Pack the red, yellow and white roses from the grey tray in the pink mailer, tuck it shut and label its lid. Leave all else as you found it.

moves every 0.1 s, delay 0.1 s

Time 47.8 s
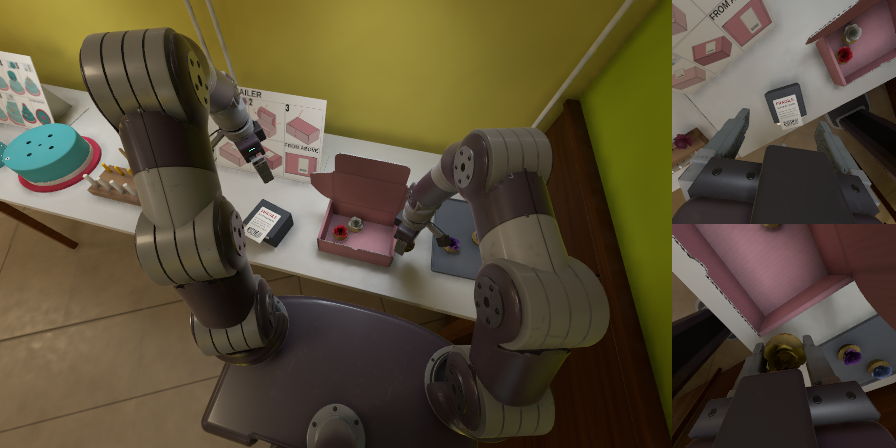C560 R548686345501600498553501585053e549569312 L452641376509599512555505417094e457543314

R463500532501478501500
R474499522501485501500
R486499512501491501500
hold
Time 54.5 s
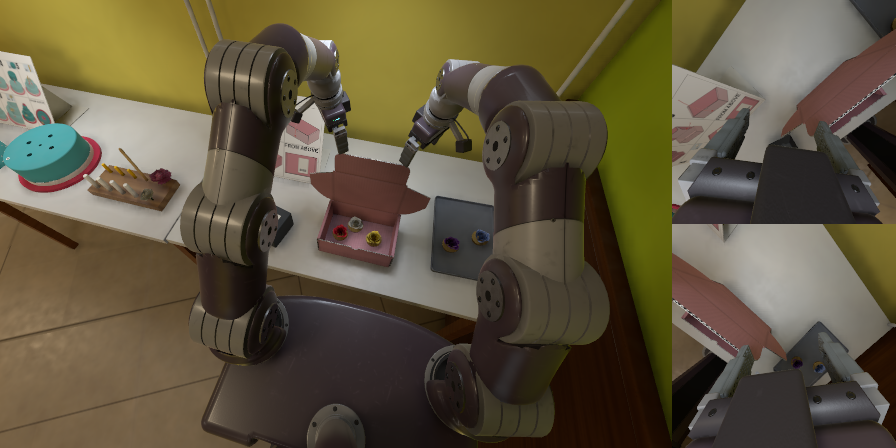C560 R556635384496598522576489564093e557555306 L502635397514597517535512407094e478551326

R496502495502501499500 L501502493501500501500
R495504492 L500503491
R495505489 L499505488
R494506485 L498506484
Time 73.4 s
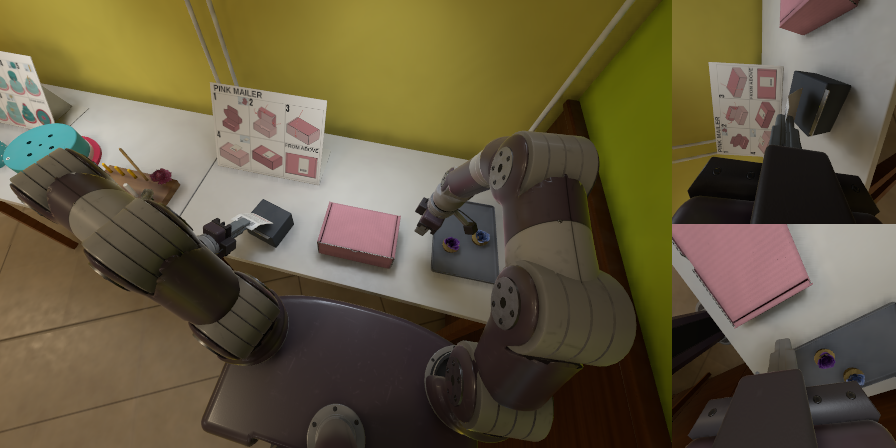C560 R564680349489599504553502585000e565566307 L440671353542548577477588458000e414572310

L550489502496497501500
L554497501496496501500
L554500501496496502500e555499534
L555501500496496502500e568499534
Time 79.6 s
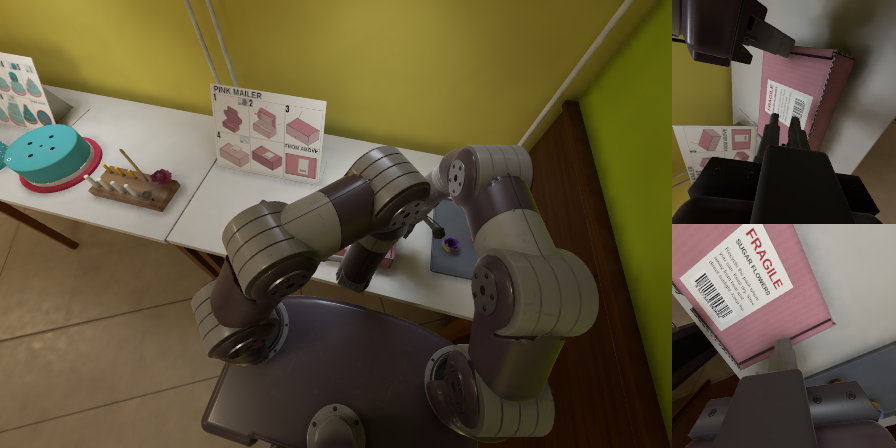C560 R549693354488599505552502585000e556578314 L522681343517569570483572433016e518573305

R500499499 L500499500500500500484
R500494499 L501500505
R501485499 L502502511
R504474498 L504505521
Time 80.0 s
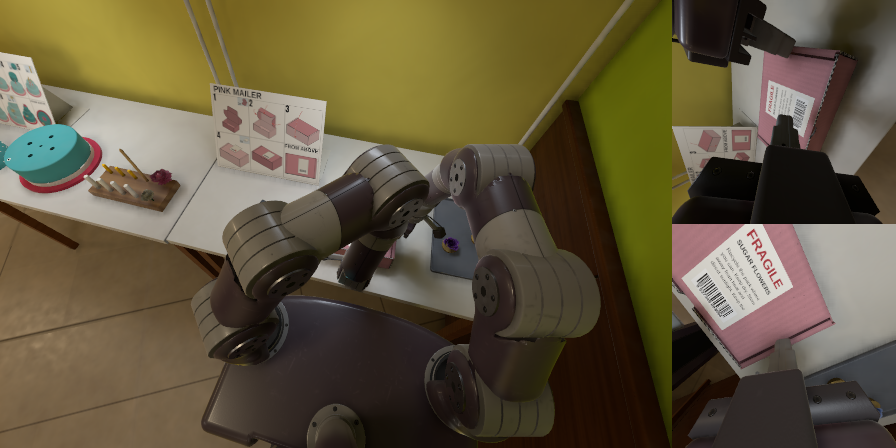C560 R549691353488599505552502586000e556575313 L523682346517569570483572433000e518574307

R510467497500500500540 L506507530
R520467494499500500540 L506508535
R529471492499500500540 L507507535500499500500
R534474491500500500540 L506507529
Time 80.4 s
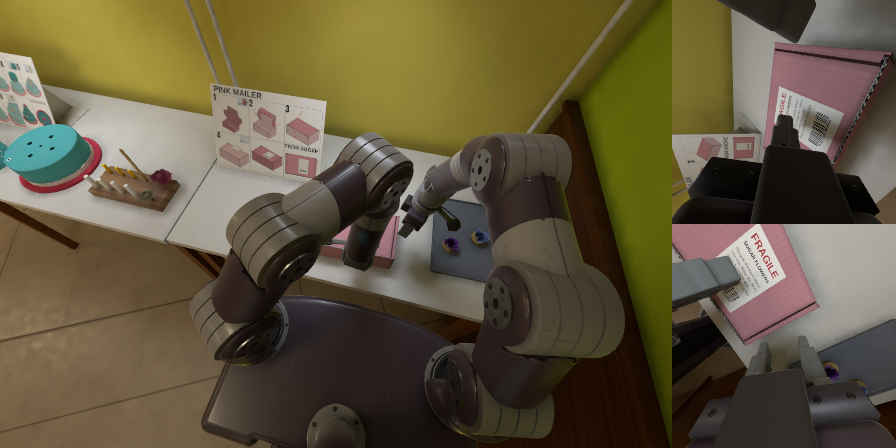C560 R555679352488599505552502585052e559568308 L525685358517569570483572433000e515576315

R535474490500500500540 L505509521
R534474490499500499514 L502514511
R532475491 L500518503
R525481493 L499512499
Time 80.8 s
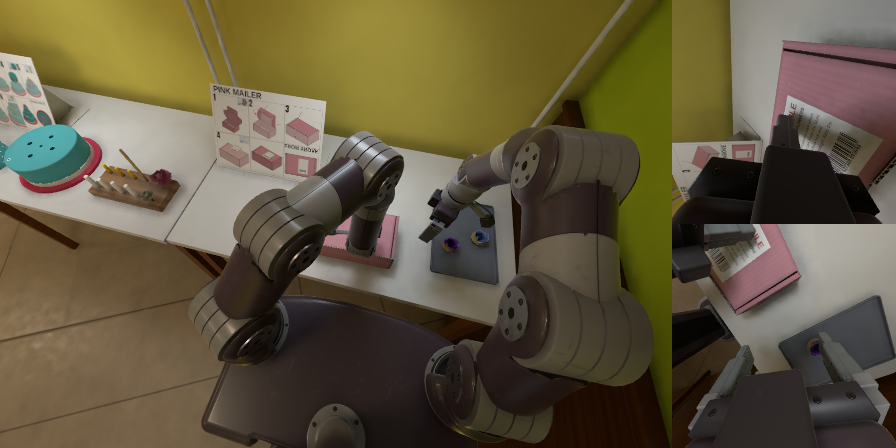C560 R570668348488599505552502585094e566560301 L527691366516569570484572433000e514581321

R517487495 L499502499
R508494497 L499493498
R503497499 L498485495
R500498499500500500500 L496486482
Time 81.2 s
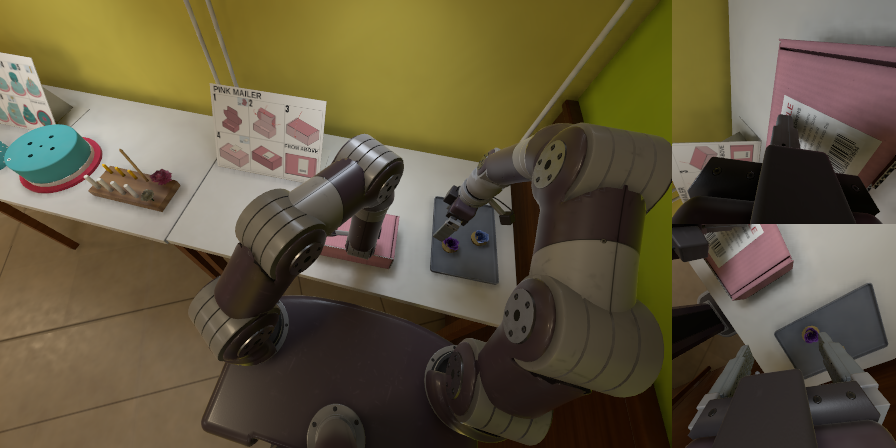C560 R576664347488599504552503585094e569557298 L526690366516569571484572433000e514583321

R499499499 L492495470
L493509476
L497518490
L499515499
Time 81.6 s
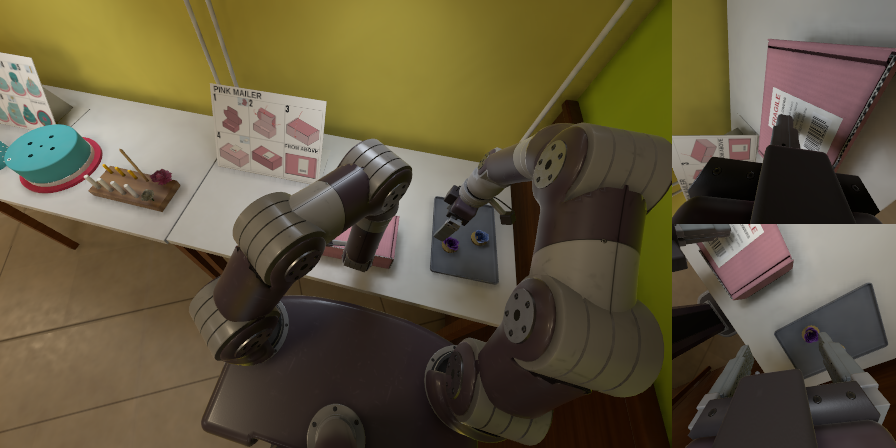C560 R576664347488599504552502585094e570557299 L524691358516569570484572433000e516581317

L499503500
L498492499
L498484496
L495485482
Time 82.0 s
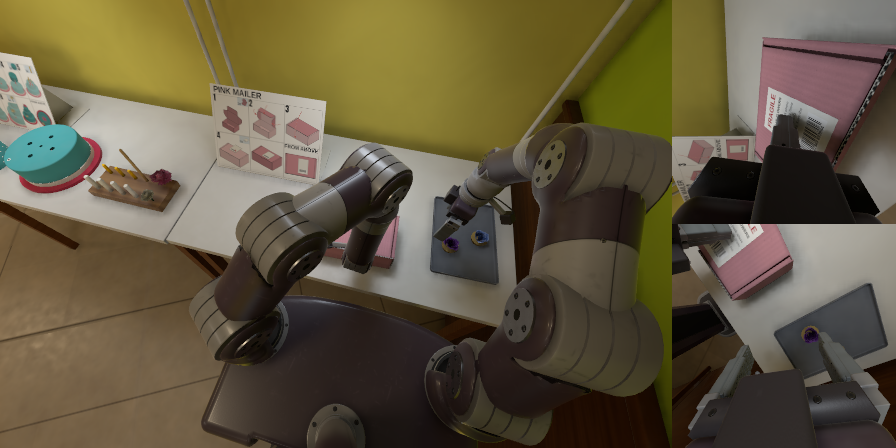C560 R576664347488599504552503585094e570557298 L524689357516569570484572433000e516581316

L492495469
L494510475
L497519490
L499515499
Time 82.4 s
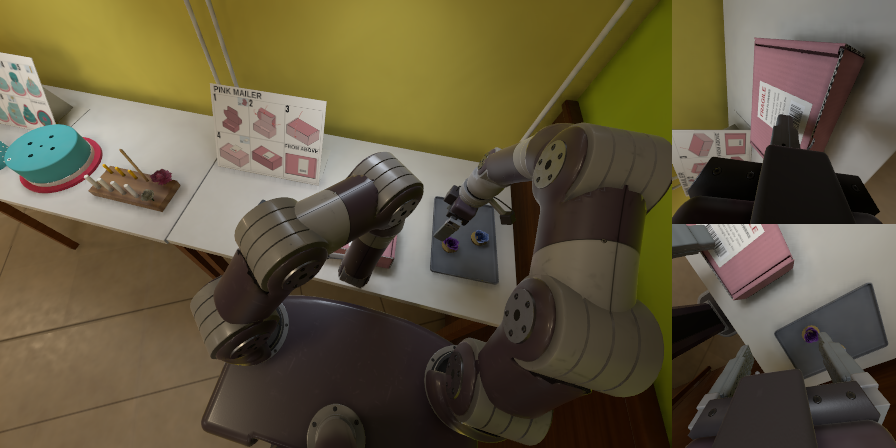C560 R576664347488599504552502585094e570557299 L522692349516569571484572433000e520584312

hold
hold
hold
hold
hold
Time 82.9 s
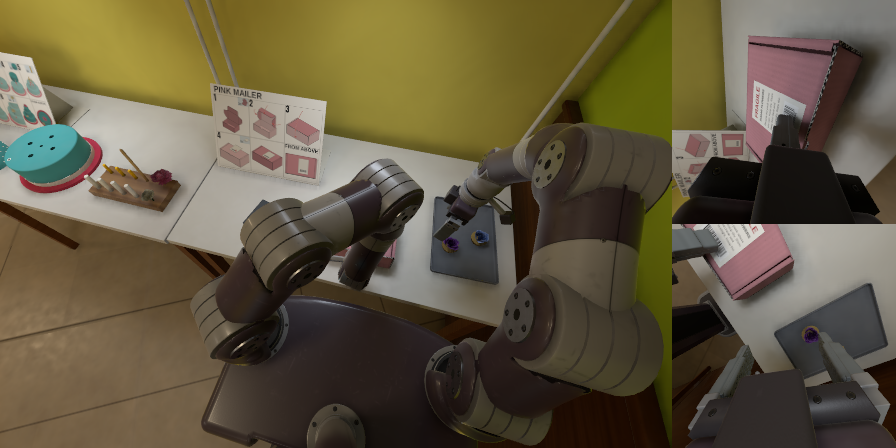C560 R576664347488599504552503585094e570557299 L523693349516568571484573433000e520585312

hold
R498499500
hold
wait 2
L499492499
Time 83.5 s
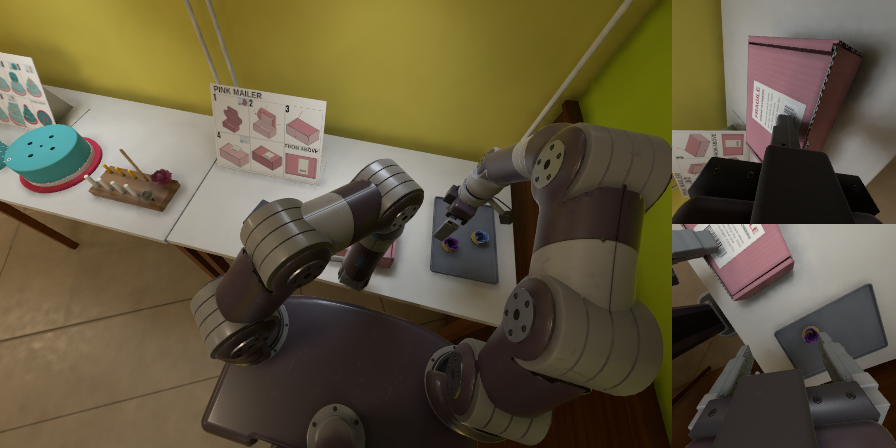C560 R576664347488599504552503585094e570557299 L523693349516568571484573433000e520585311

L499480499
L499470500
L495466501500500500540
L483465506500500500540
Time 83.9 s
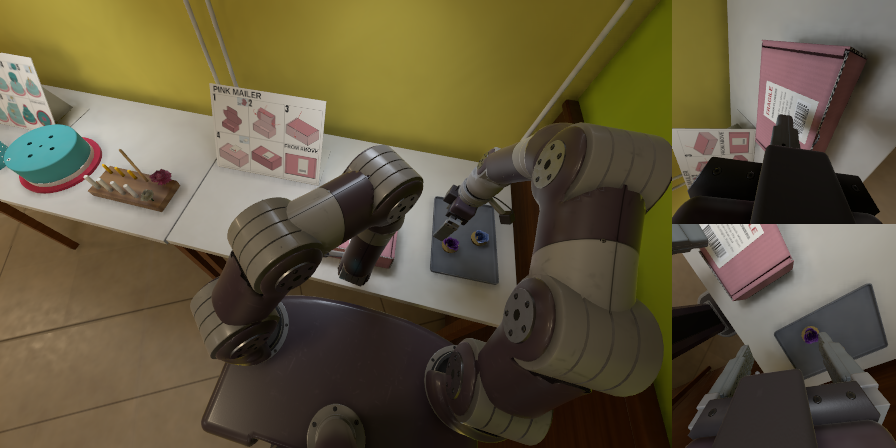C560 R576664347488599504552503585094e569557298 L522684348516569570484572433000e518577310

L470465513500500500540
L458472518500500500540
L450480521500500500539
L447483522
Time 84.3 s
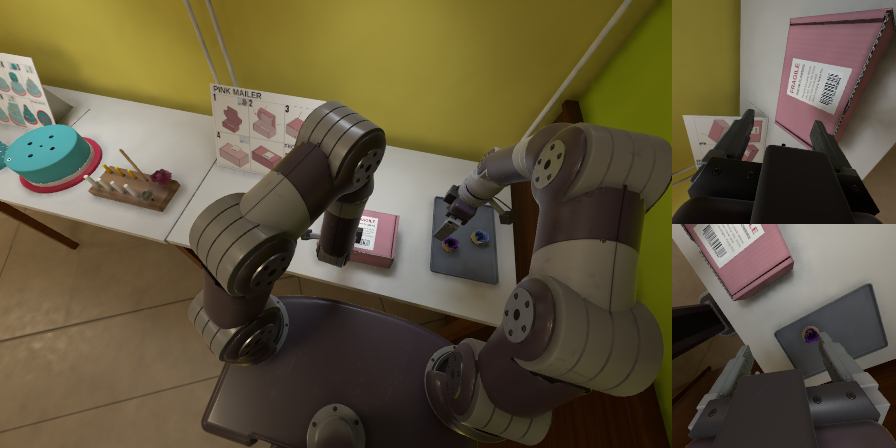C560 R576664347488599504552503585094e569557298 L506670355517570570483572432094e498561316

L447483522
L448483521
L450484520
L456486517
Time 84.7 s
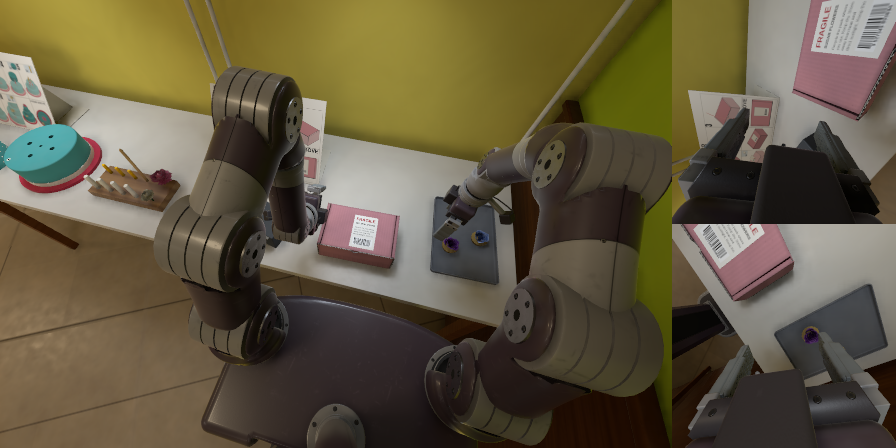C560 R576664347488599504552503585094e570557298 L487664363517569570483572433094e479556321

L465489514
L480494508
hold
L500499499
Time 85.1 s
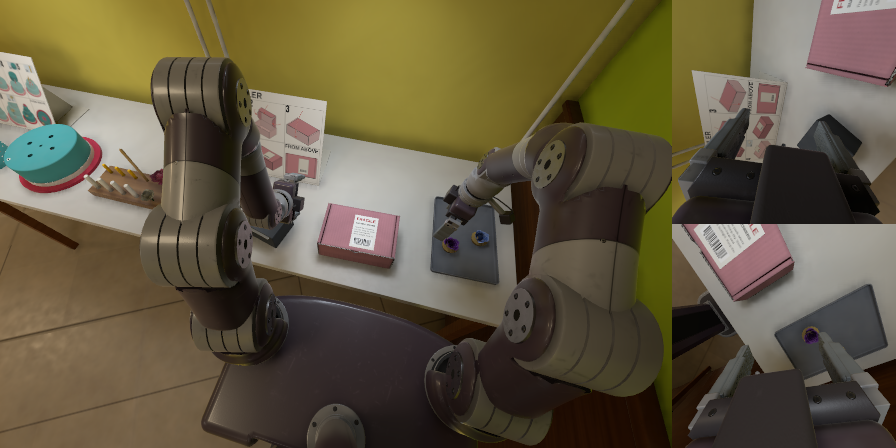C560 R576664347488599504552503585094e570557298 L475661368517569570483572433094e465552320

hold
hold
hold
hold
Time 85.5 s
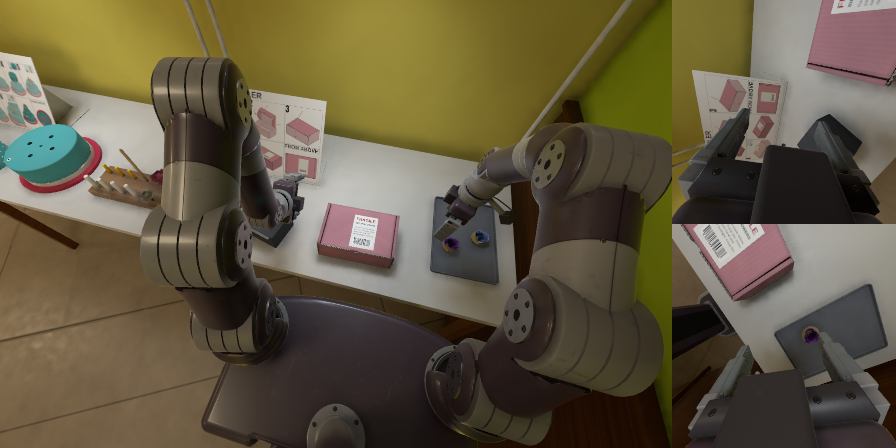C560 R576664347488599504552503585094e570557298 L475661368517569570484572433094e465552320

hold
hold
hold
hold
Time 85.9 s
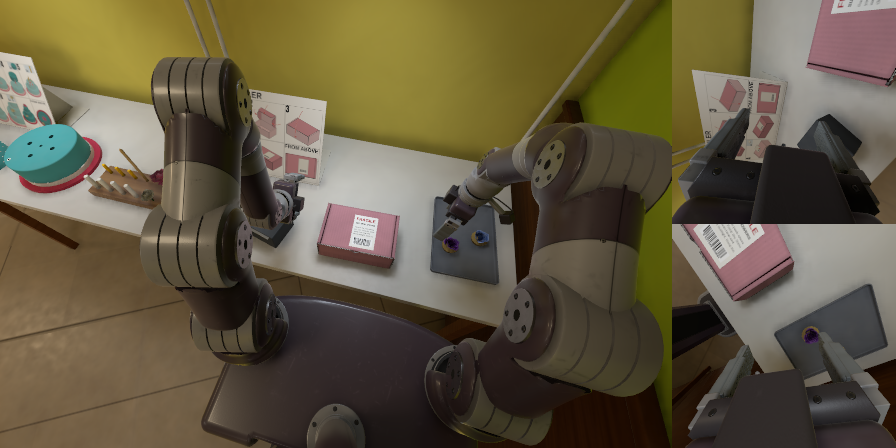C560 R576664347488599504552503585094e570557298 L475661368516569570484572433094e465552320

hold
hold
hold
hold
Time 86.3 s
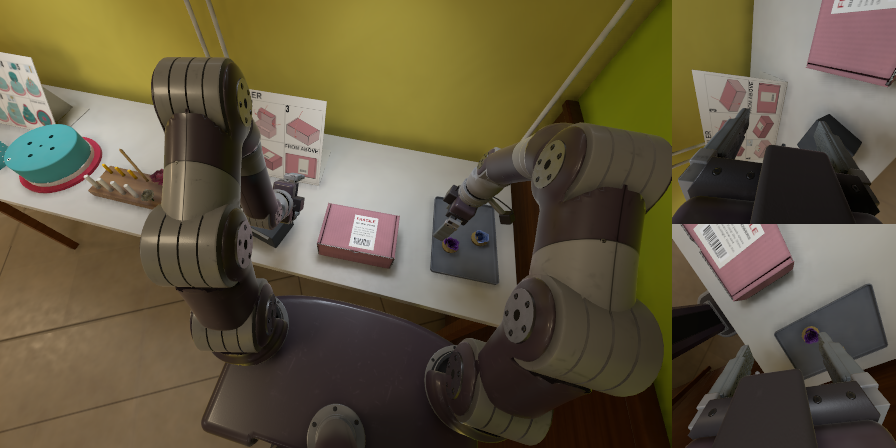C560 R576664347488599504552503585094e570557298 L475661368516569570484572433094e465552320

done
